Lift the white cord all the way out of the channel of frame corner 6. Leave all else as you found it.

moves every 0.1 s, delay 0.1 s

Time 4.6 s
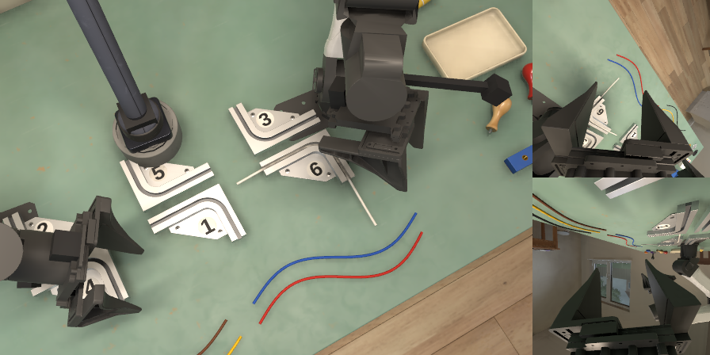C573 R465667273588547497495515599075 L550658305517590461457471415075

hold
L501500498499497501500
L501501496498494502500
L502502490496486504500
L504503485494477505492
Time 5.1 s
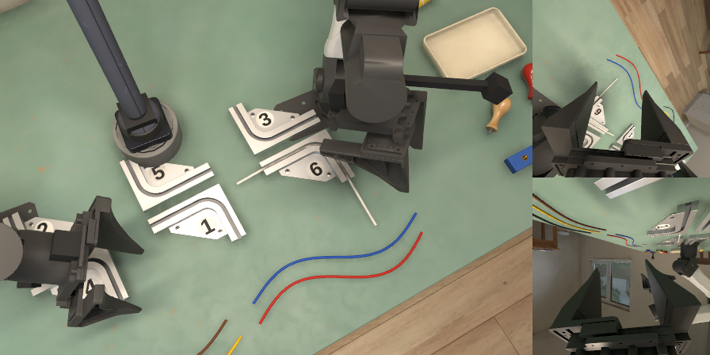C573 R465667273588547497495515599075 L550658304517590460462469413075

L503504481492470507500
L502505480489466509491
L501504481487464510500
L500503483486463510491
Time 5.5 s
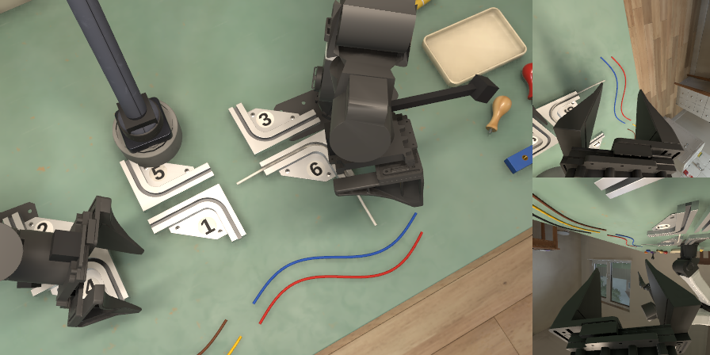C573 R465667273588547497495515599075 L551660298525588459504457410058

L498502485486463511500
L496503487485464511491
L495503490484464511500
L493504492484464511492
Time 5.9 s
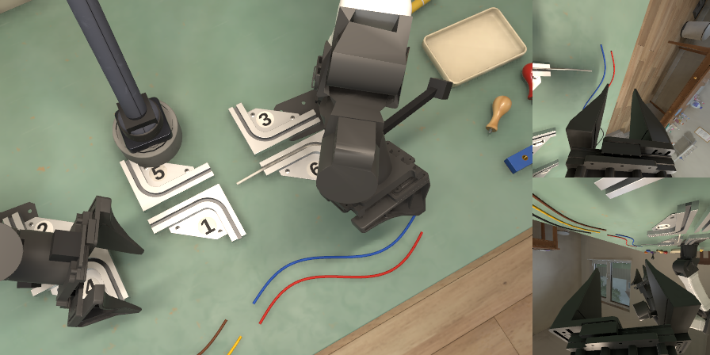C573 R465667273588547497495515599075 L551663295531586459546449428040

L492504494483464512500
L491505497483464512495
L491505500482465512500
L490506501482465512500
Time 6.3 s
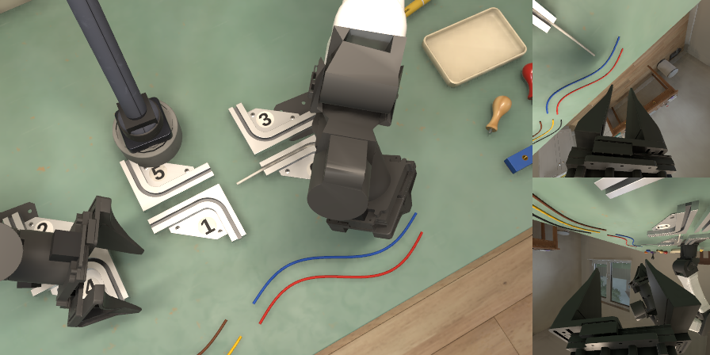C573 R465667273588547497495515599075 L548666295538583459581449471027

L490508505482465513500
L490511509483466513500
L490513514483466513500
L490513517483466513500
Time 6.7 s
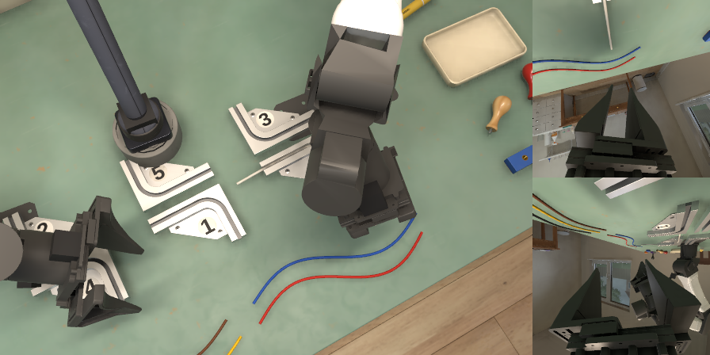C573 R465667273588547497495515599075 L543669297543581459590467529027

L491513519484468513500
L493512519486470512500
L495510517489476509500
L497508514492483506500
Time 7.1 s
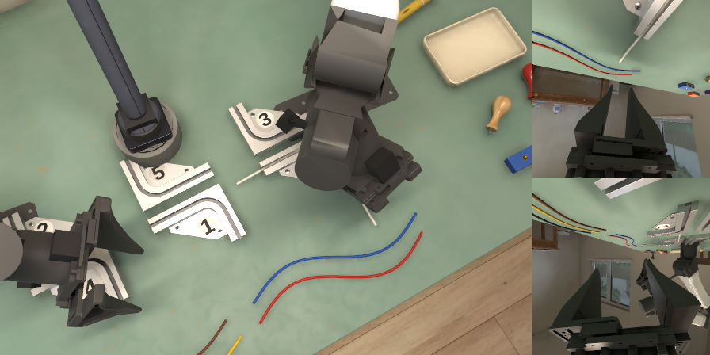C573 R465667273588547497495515599075 L540674303545580461572493569027

L499505510496491503500
L501503506499496500500
hold
hold
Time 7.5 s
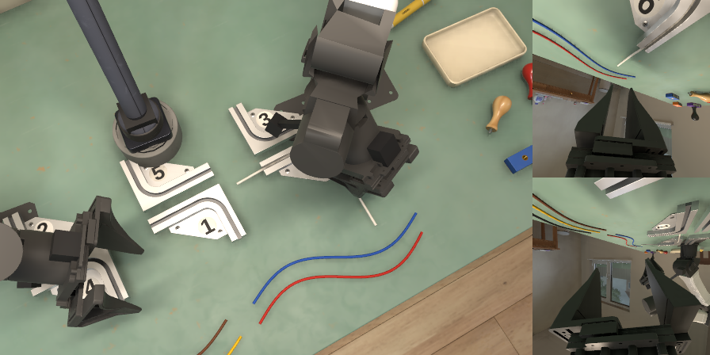C573 R465667273588547497495515599075 L539675305546580461564501577027

L502503504
L504507502
L506513499
L509521494501501500500
L510527490501501501500
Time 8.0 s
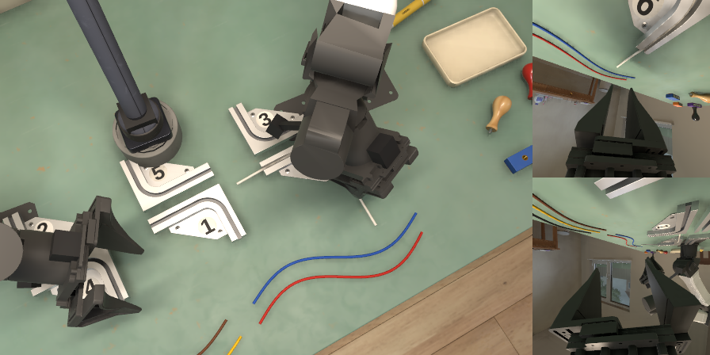C573 R465667273588547497495515599075 L539676305546580461564501577027

L509529490501502501500
L506527493501502501500
L504524497
L502518499502501501500
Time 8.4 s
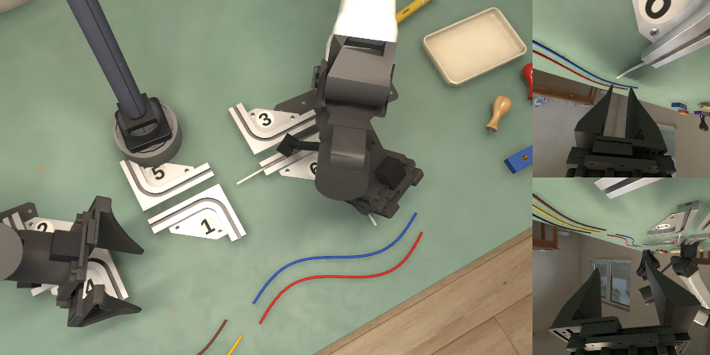C573 R465667273588547497495515599075 L543686301545580460565501576027

L501514499
L500512500
hold
hold
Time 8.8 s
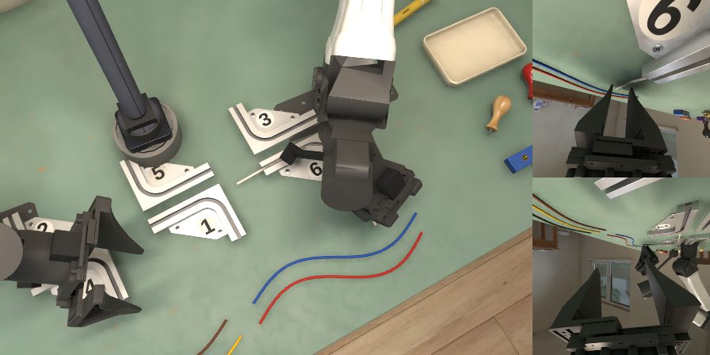C573 R465667273588547497495515599075 L544690300545580461565500576027

hold
L499504502501500501473
hold
L499504501
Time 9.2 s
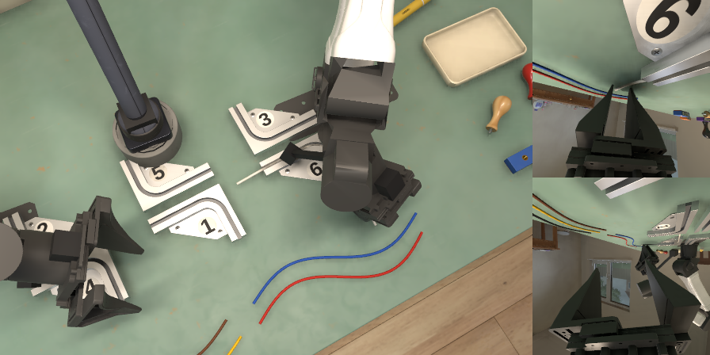C573 R465667273588547497495515599075 L544691300545581462565499576015

hold
L499501500
L499496500
L499487500
L498476499
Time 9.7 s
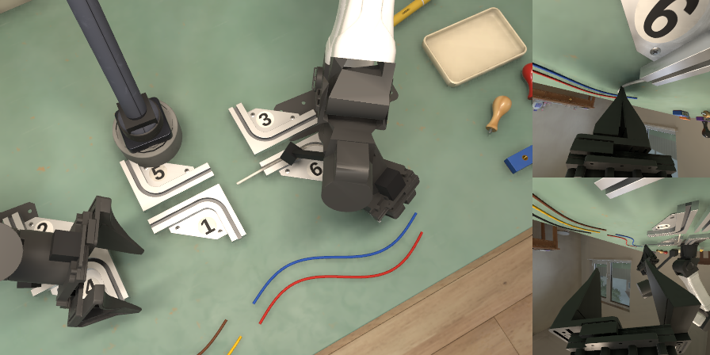C573 R465667273588547497495515599075 L544691300545581462565500576000

L498463496498501501500
L498454494497502500500
L498448495497504500500
L498445496497506499500
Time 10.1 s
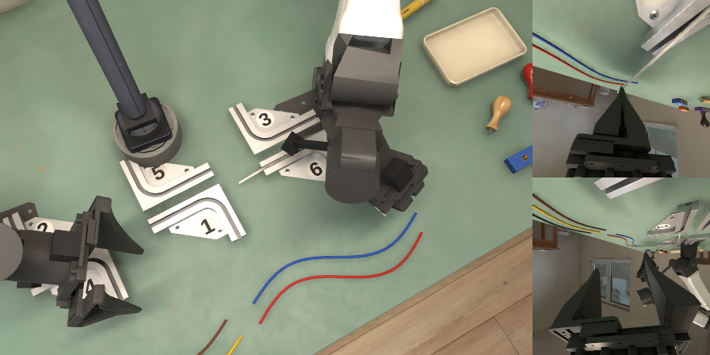C573 R465667273588547497495515599075 L544679300545581461566500575000

L498444497496507498500
L499444496496508497500
L499444497496509496500
L499444496496509496500
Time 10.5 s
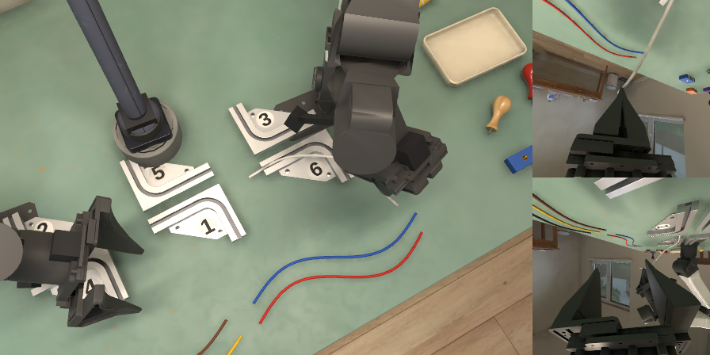C573 R465667273588547497495515599075 L543659298543578454572501570000

L500445496496509495500
L501445495496508495500
L501446495497507496500
L501449496498506497500
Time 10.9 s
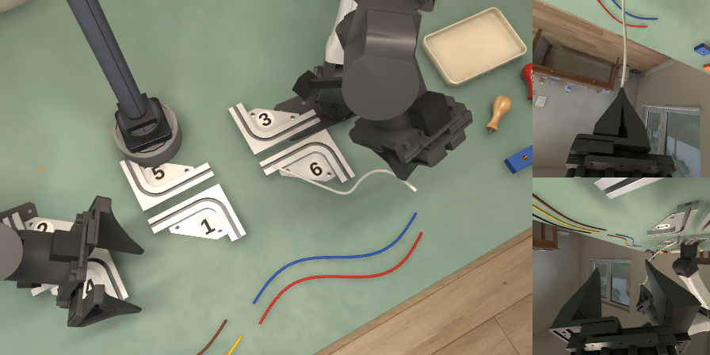C573 R465667273588547497495515599075 L543638296541572445579502561000

L500459497499504498500
L499471498
L499484499501501499500
L499493500
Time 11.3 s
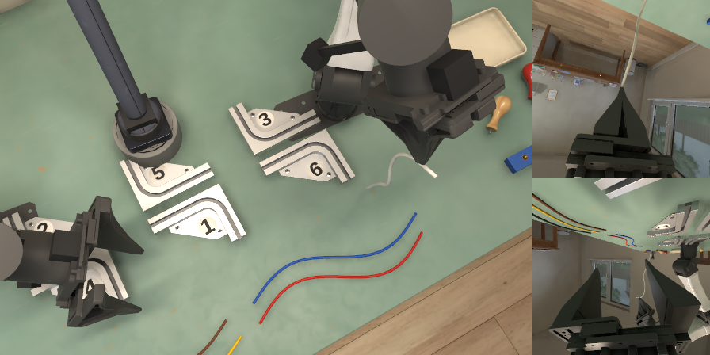C573 R465667273588547497495515599075 L543622294540569440582502557000

hold
hold
hold
hold
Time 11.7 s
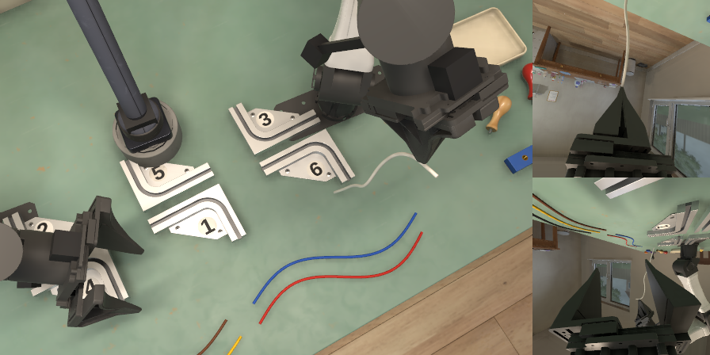C573 R465667273588547497495515599075 L543620294540570441582501557000

hold
hold
hold
hold
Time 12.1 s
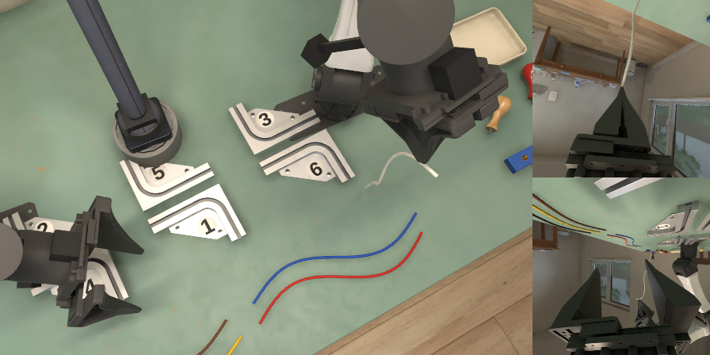C573 R465667273588547497495515599075 L543620294540570441582501557000

hold
hold
hold
hold
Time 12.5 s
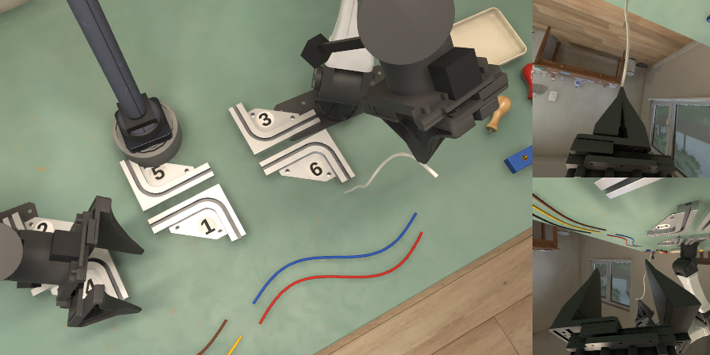C573 R465667273588547497495515599075 L543620294540570440582501557000

hold
hold
hold
hold
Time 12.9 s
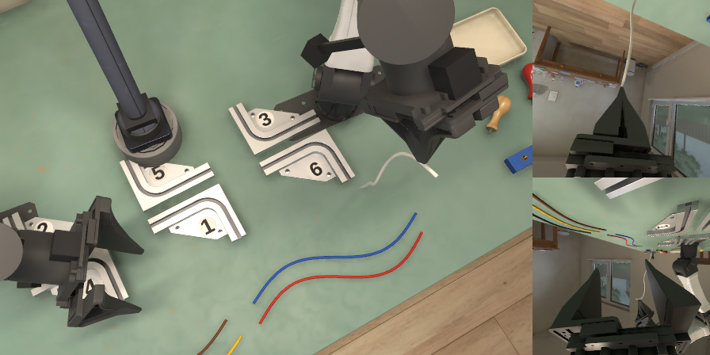C573 R465667273588547497495515599075 L543620294540570440582501557000

hold
hold
hold
hold
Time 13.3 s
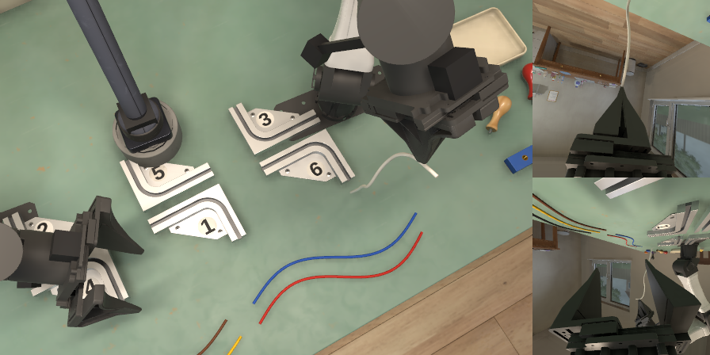C573 R465667273588547497495515599075 L543620294540570440582501557000

hold
hold
hold
hold
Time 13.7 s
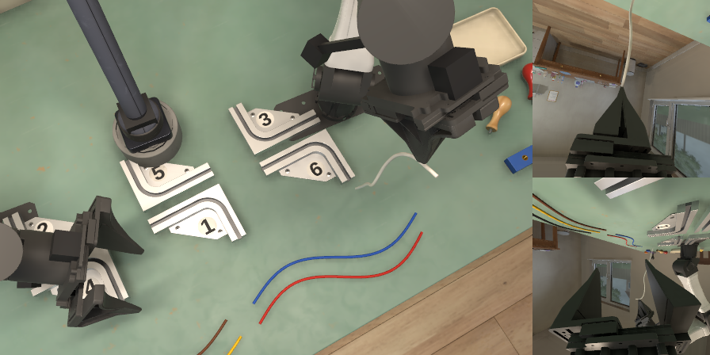C573 R465667273588547497495515599075 L543620294540570440582501557000

hold
hold
hold
hold
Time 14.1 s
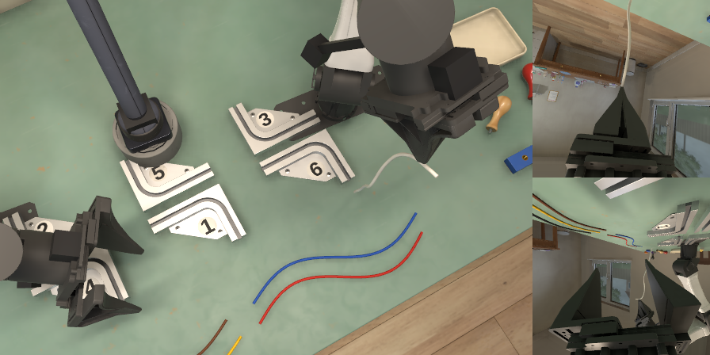C573 R465667273588547497495515599075 L543620294540570440582501557000

hold
hold
hold
hold
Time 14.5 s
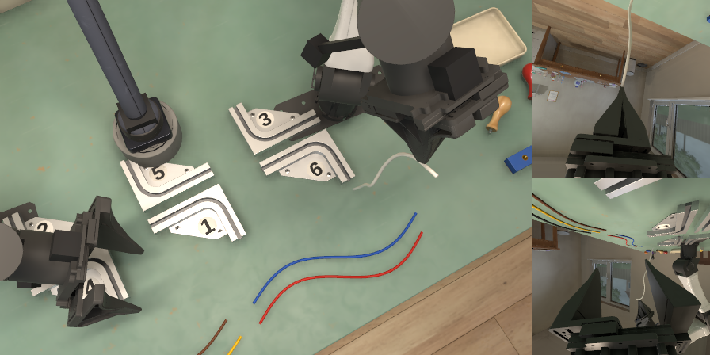C573 R465667273588547497495515599075 L543620294540570440582501557000

hold
hold
hold
hold
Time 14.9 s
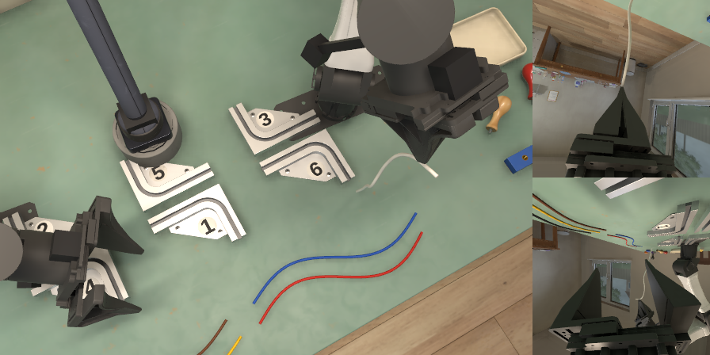C573 R465667273588547497495515599075 L543620294540570440582501557000

hold
L501498500
L506498499
L512500497
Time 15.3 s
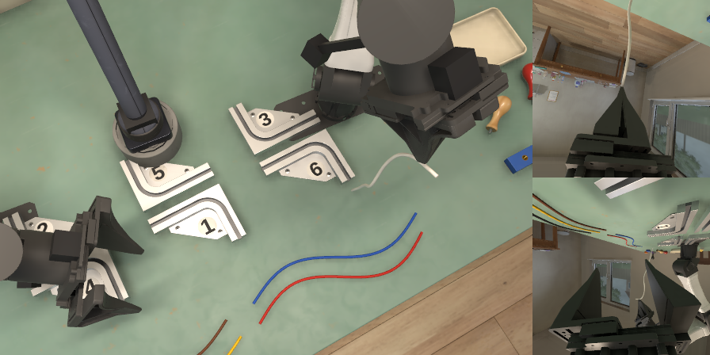C573 R465667273588547497495515599075 L543620294540570441582501557000

L521510495501499501500
L527524494501497501500
L534534500502497502500
L537537505502497502500
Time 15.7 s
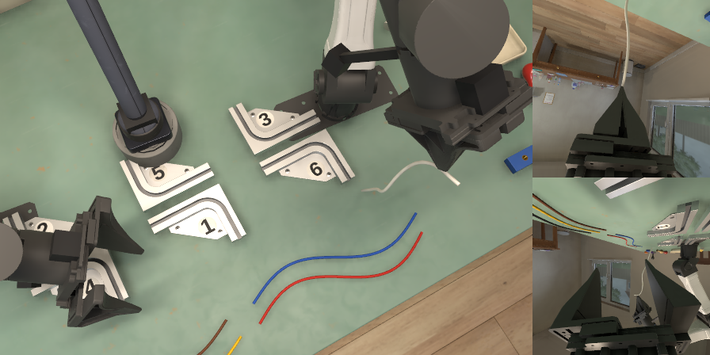C573 R465667273588547497495515599075 L549623293541571442582500558000

L538540511
L534544513501498501500
L531545516501498501500
L529546516501498501500
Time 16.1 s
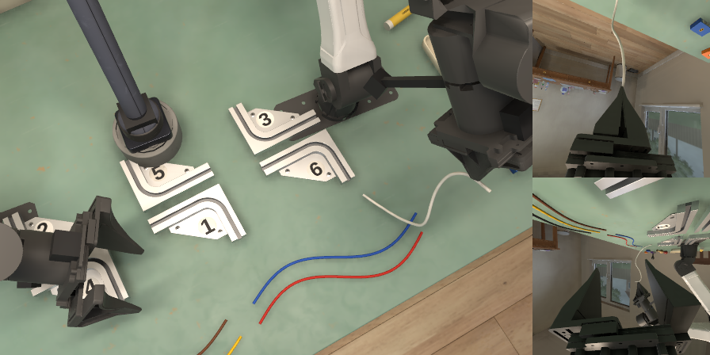C573 R465667273588547497495515599075 L565640296542574447578500562000

L527547517500499501500
L526549517500499501500
L524549517500499501500
L523549517
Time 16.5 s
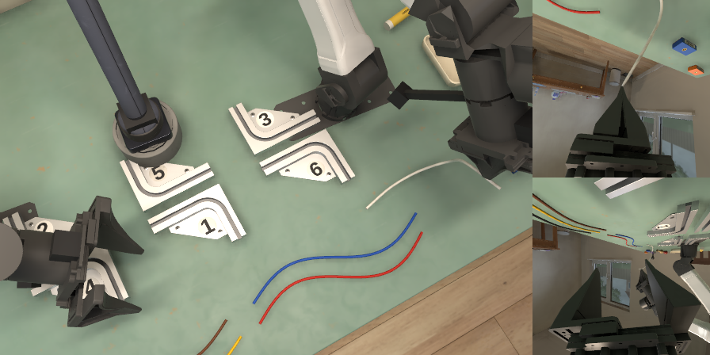C573 R465667273588547497495515599075 L576658302543575450576500565000

L523552516501500501500
L521552516
L516545513
L513537510
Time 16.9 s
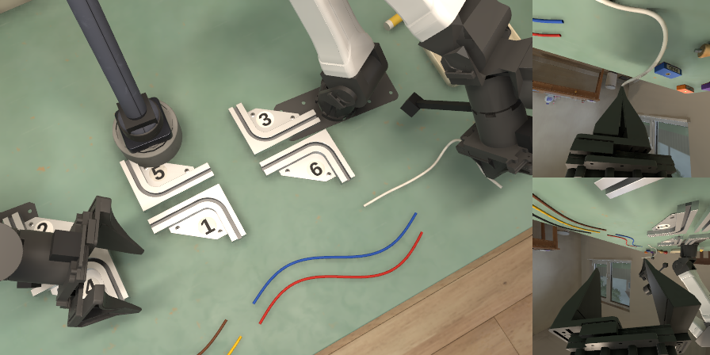C573 R465667273588547497495515599075 L585677308543576451576499565000

L510529506
L508524505500500501500
L505519503
L503515502
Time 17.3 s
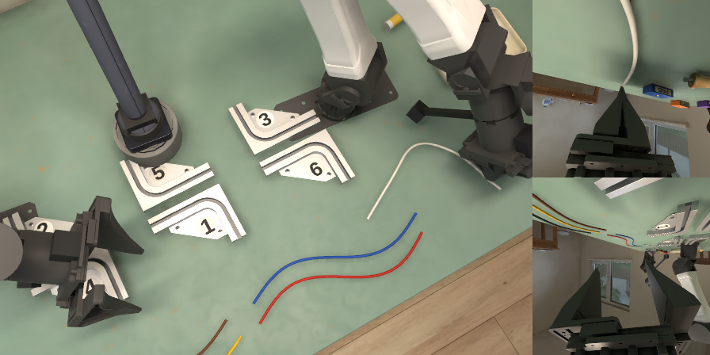C573 R465667273588547497495515599075 L590688311543576451576499565000

L501510501
hold
hold
hold
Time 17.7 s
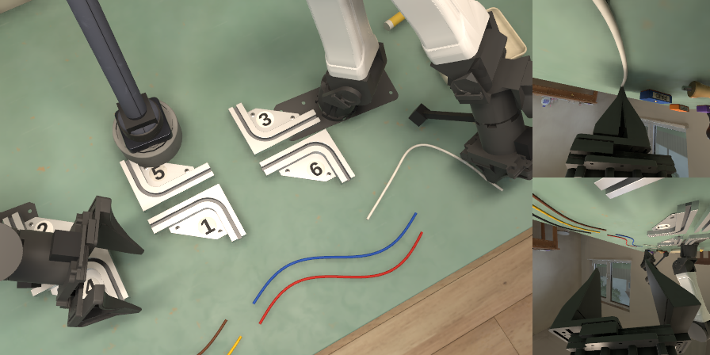C573 R465667273588547497495515599075 L592690311544575450575500566000

hold
L497506502500500501522
hold
hold
hold
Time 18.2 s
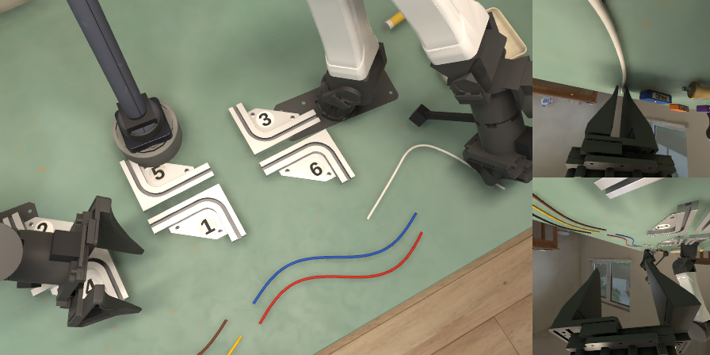C573 R465667273588547497495515599075 L592690312544575450575499566021

L496504502501501502505
L495500502
L493491504500501502535
L491478507
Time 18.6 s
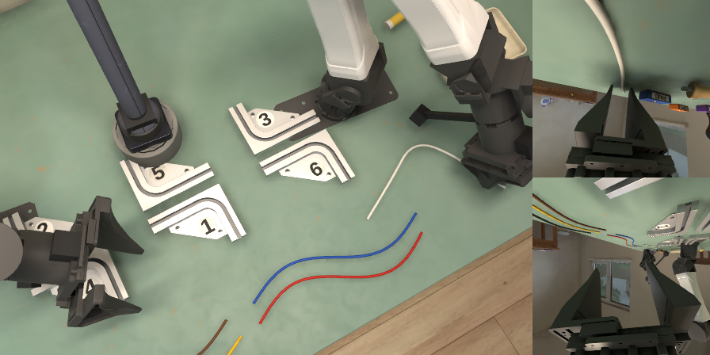C573 R465667273588547497495515599075 L592690312544575451575499566027

L491463509500500500526
L490453512
L488451516
L486456518
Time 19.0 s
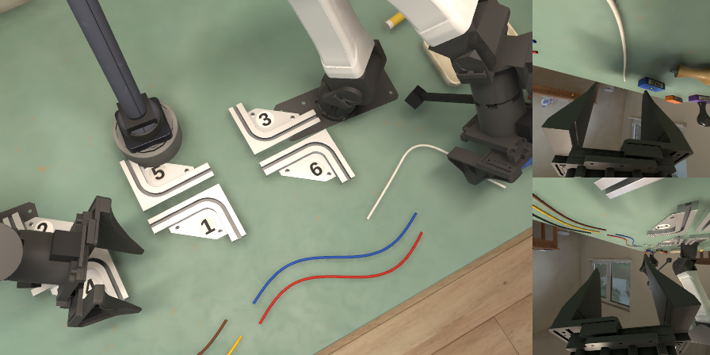C573 R465667273588547497495515599075 L588680315543576452575500566075

L486464515
L489474511
L493482507
hold
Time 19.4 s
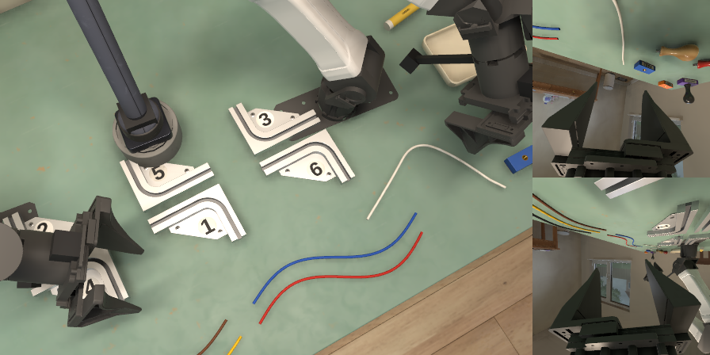C573 R465667273588547497495515599075 L583667321543576452575500566075

hold
L500494499499501499500
hold
hold
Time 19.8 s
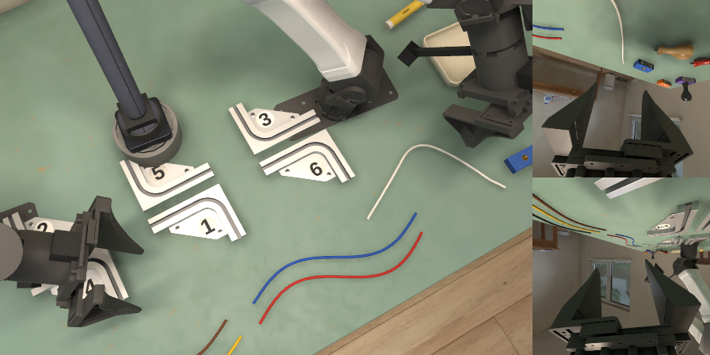C573 R465667273588547497495515599075 L582665322543576452575500566075

hold
hold
hold
hold
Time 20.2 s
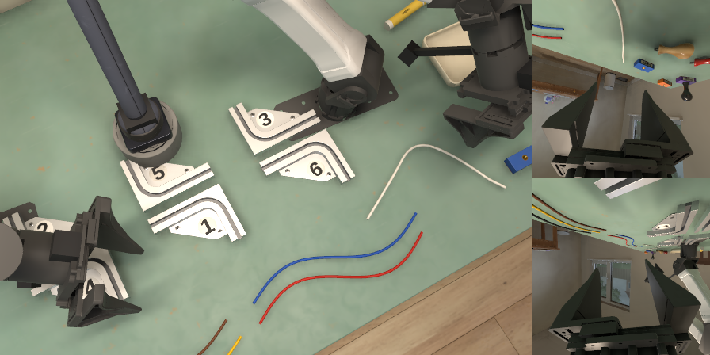C573 R465667273588547497495515599075 L582665322543576451575500566075

hold
hold
hold
hold
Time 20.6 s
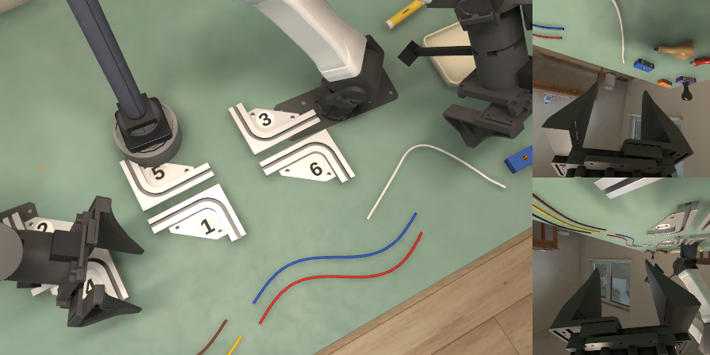C573 R465667273588547497495515599075 L582665322543576451575500566075

done
